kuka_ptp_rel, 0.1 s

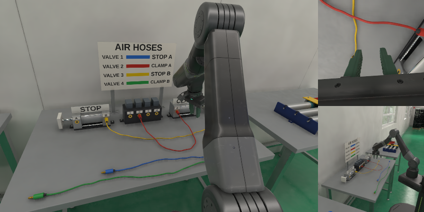R joints -16 49 75 -17 49 68, 673 59 951, 19 -17 -97, 67 75 0, 32. Torso joints 498. Base. Camera -175 147 1423, 87 11 -47, 16 -98 7

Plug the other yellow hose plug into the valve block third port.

PTP_REL {A1 2.25, A2 1.10, A3 -1.45, A4 0.41, A5 0.78, A6 0.79}
